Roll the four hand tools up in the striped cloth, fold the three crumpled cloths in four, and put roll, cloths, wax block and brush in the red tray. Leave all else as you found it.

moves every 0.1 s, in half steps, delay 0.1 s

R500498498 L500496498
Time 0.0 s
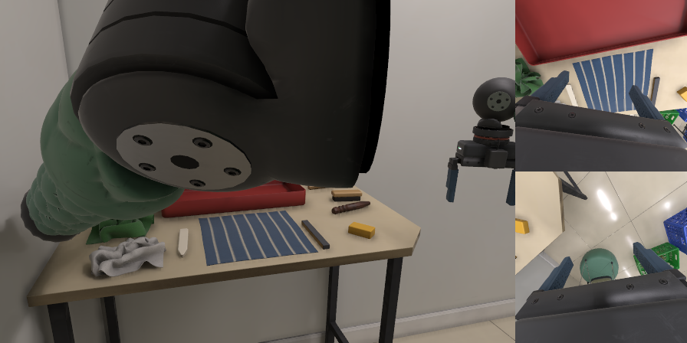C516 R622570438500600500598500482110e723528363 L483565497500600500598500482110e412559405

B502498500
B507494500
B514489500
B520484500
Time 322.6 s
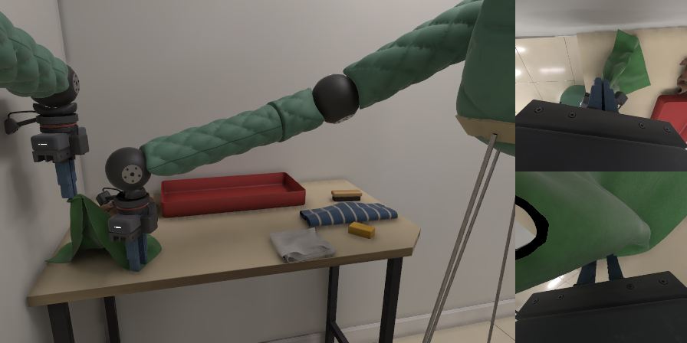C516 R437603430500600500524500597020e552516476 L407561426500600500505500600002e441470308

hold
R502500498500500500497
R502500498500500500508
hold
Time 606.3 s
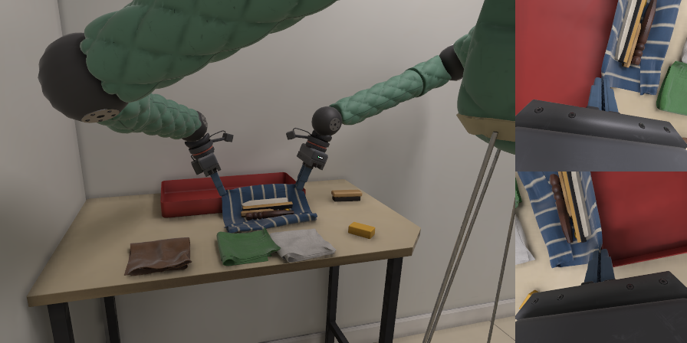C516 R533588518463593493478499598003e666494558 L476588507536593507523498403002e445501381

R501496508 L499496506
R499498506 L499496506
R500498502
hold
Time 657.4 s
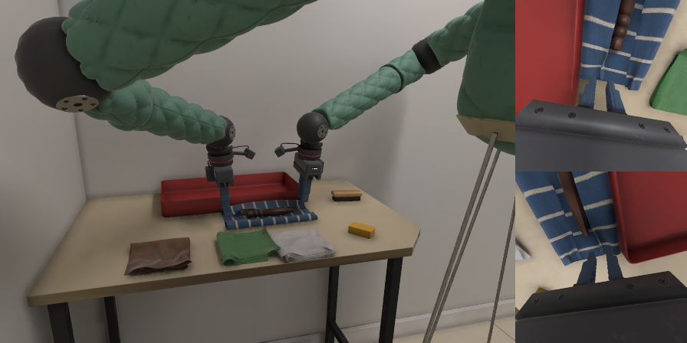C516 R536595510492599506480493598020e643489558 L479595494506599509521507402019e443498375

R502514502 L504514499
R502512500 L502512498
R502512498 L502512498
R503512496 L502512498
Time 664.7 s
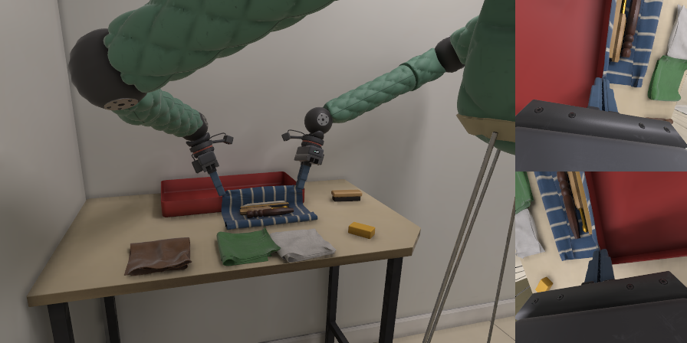C516 R534590521471591470476524594002e664487560 L476590507538591484516477404001e448498395

R502498502
R502496502502500500512
R504488503504500499500
R506478501505500497500
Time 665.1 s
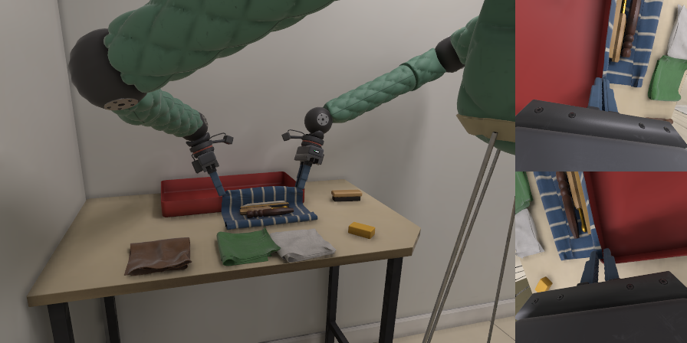C516 R535589522472591470476523594014e664486560 L476590507538591484516477404001e448498395

R508474501505500495500
R508476501505500495504
R499482496507500495500
R490490486509500496504e461490503
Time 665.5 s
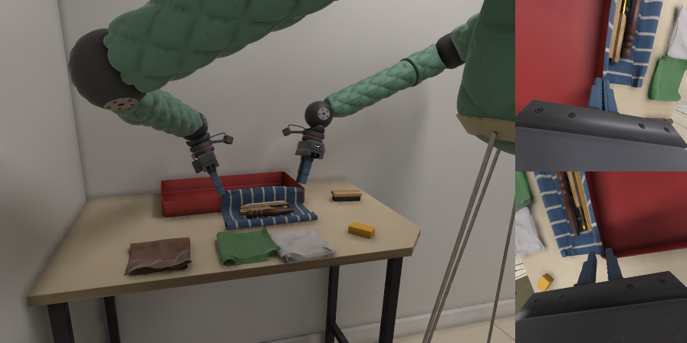C516 R536585523474593474477520595018e663483561 L476590507538591484516477404001e448498395

R482494474511500494500e447490503
R479492470516500491503e437498499
R477492467518498489500e431498498
R477494467516498489500e427496497
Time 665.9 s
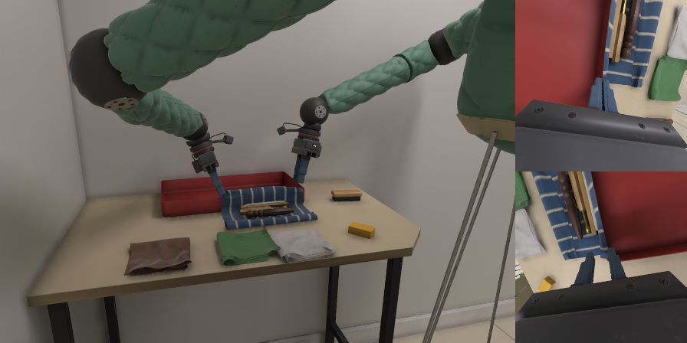C516 R532584518480597483477512597025e653481562 L476590507538591484516477404001e448498395

R474496465516500489500
R474500465514500490500
R474508463514500490500
R472514462514500490500
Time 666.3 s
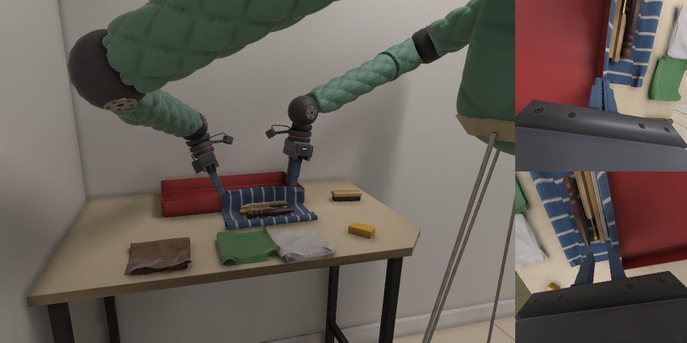C516 R526584511488599494478503597025e638481560 L476590507538591484516477404001e448498395

R471516458514498490500
R473516461512498490500e419510477
R477516467510500492500
R484516477509500496500
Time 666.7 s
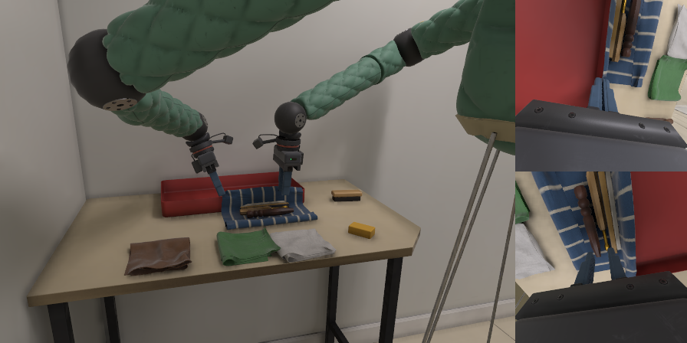C516 R519588502495600504477495597025e622482556 L476590507538591484516477404001e448498395

R493518484507500497500
R497518493
R500516498502500498500
R500510498
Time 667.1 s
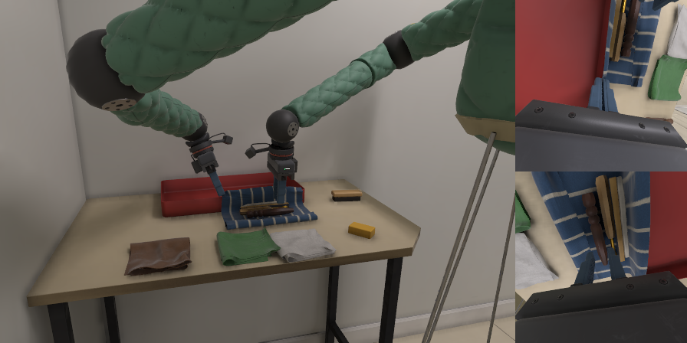C516 R517593500498600508477492597025e617485553 L476590507538591484516477404001e448498395

hold
R502498498
hold
hold
hold
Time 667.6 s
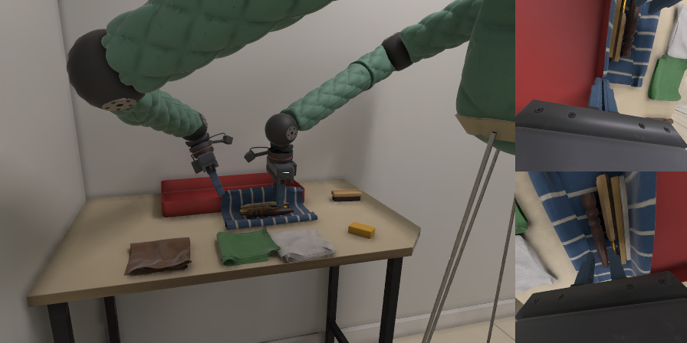C516 R517594500498600509476491597025e617486553 L476590507538591484516477404001e448498395

hold
hold
R504498501
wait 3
R504506501
R504514501
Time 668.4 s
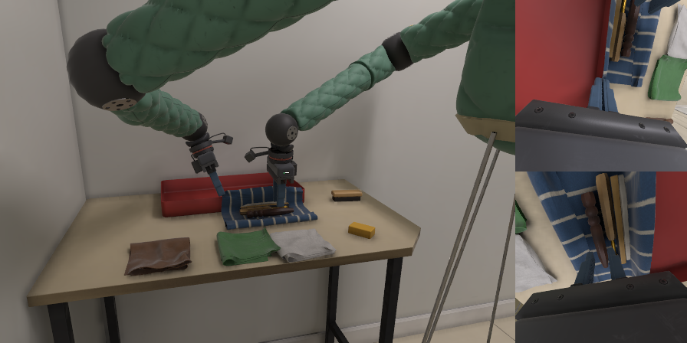C516 R517594500498600509476491597025e617486553 L476590507538591484516477404001e448498395

R504518501
R504516501
R504512501
R504508501
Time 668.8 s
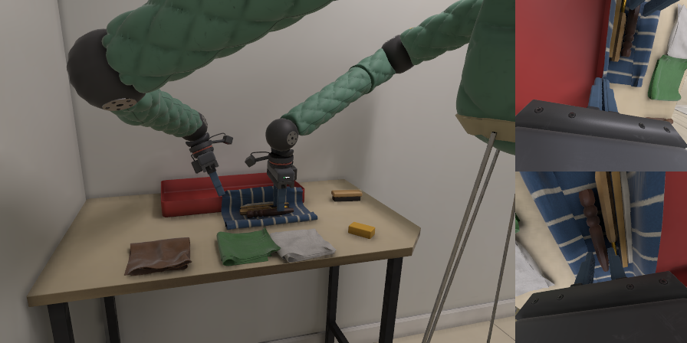C516 R517598500498600509476491597025e617488552 L476590507538591484516477404001e448498395

R504506499
R502506498
R502506500
R502506500e489506494
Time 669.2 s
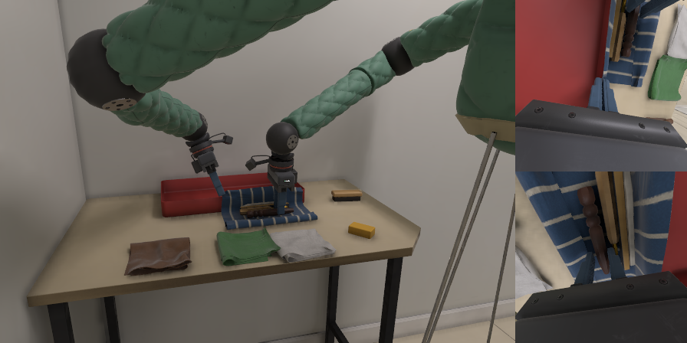C516 R517600500498600509476491597025e617490552 L476590507538591484516477404001e448498395

Re489500496
R502498500
hold
R504498501500500500496
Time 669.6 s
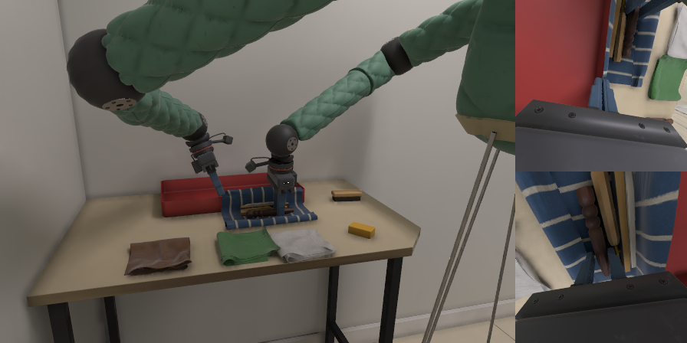C516 R517601500498600509476491597025e616489552 L476590507538591484516477404001e448498395

hold
R502496498500500500492
hold
R502498500500500500490
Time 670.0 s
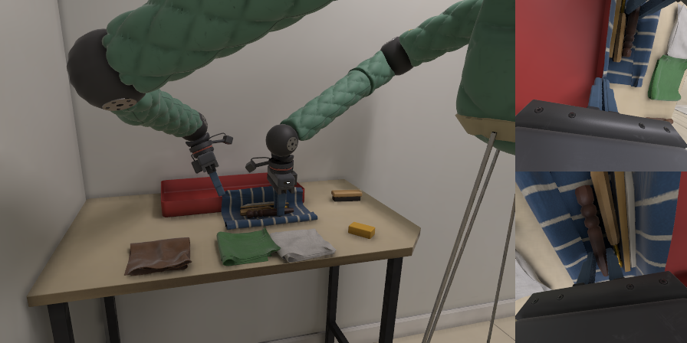C516 R517601500498600509476491597020e616489552 L476590507538591484516477404001e448498395

R502498500500500500490
R502498498500500500490
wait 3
R504494501
R502490500
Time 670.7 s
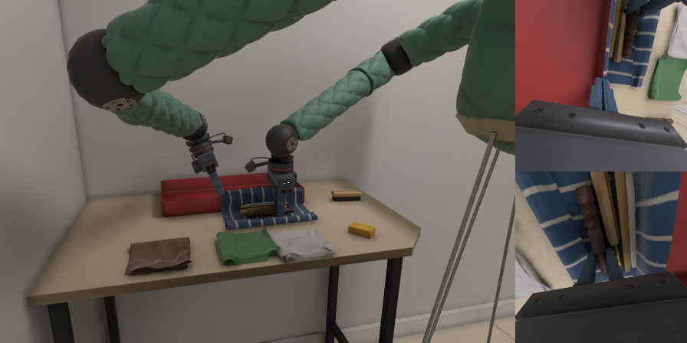C516 R517601500498600509476491597020e616489552 L476590507538591484516477404001e448498395

R502486500
R502484500
R502482500
R502482498
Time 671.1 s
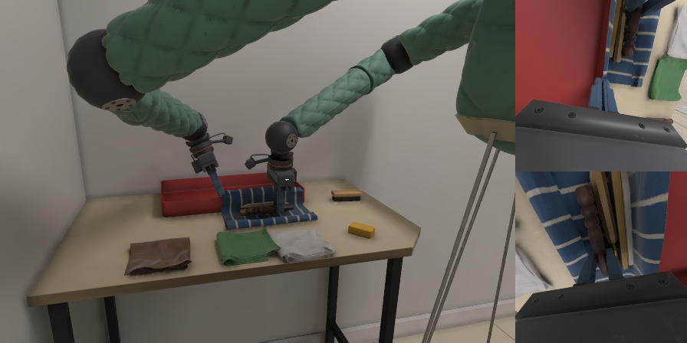C516 R517598501498600509476491597020e616487552 L476590507538591484516477404001e448498395

R502482502
R499484506
R496486509
R496488513
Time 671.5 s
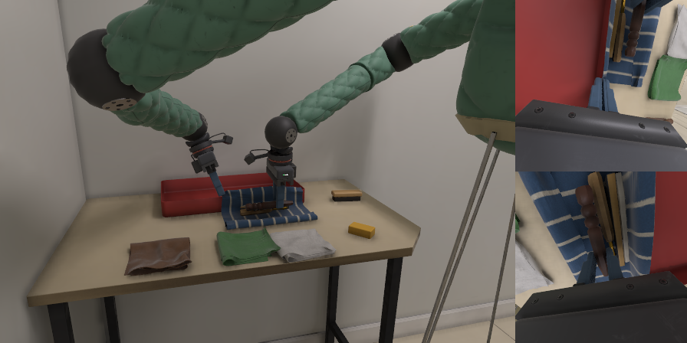C516 R516595502498600509476491597020e617486553 L476590507538591484516477404001e448498395

R496490513
R498494514
R498496514
R498498514
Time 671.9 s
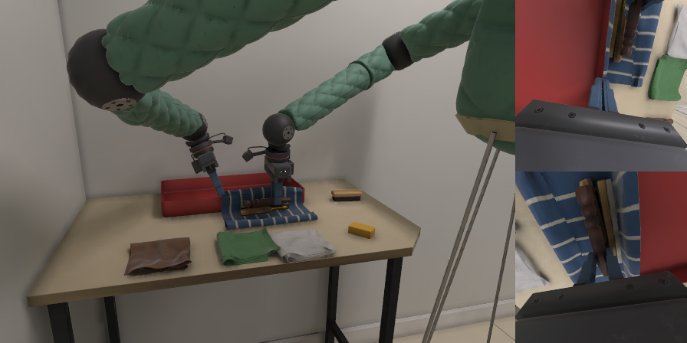C516 R515594505498600509476491597020e617485553 L476590507538591484516477404001e448498395

R498500514
R498500514
R498498510
R499498506
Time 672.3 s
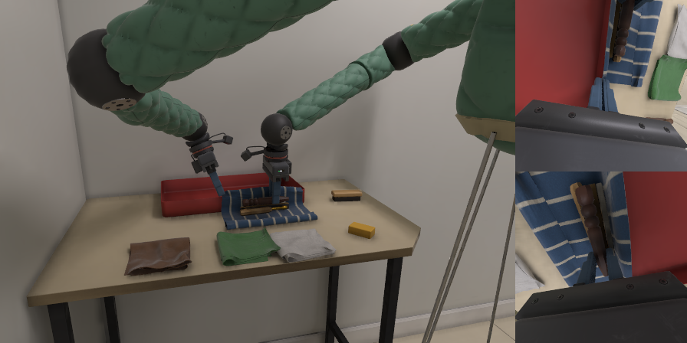C516 R514595508498600508476491597020e617485553 L476590507538591484516477404001e448498395

hold
R502496500
hold
hold
R502500502
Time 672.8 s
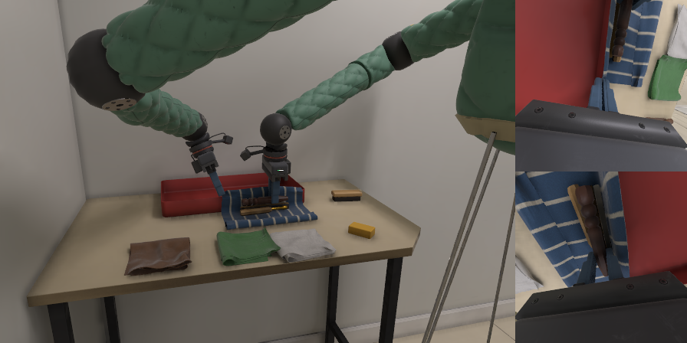C516 R514595508498600509476491597020e617485553 L476590507538591484516477404001e448498395

hold
R501500504
R501500504
R504502503
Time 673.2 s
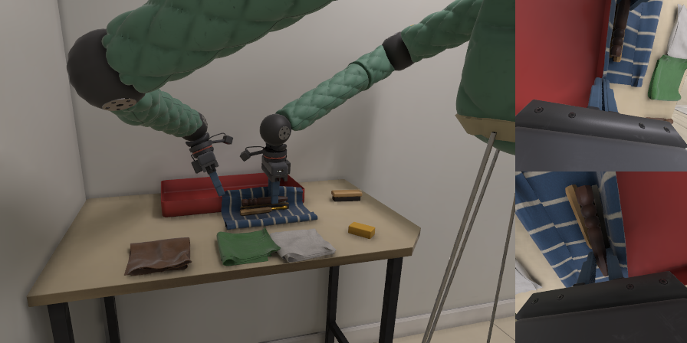C516 R513596509498600508476491597020e618485553 L476590507538591484516477404001e448498395

hold
R502500500
R502500500
R502502500
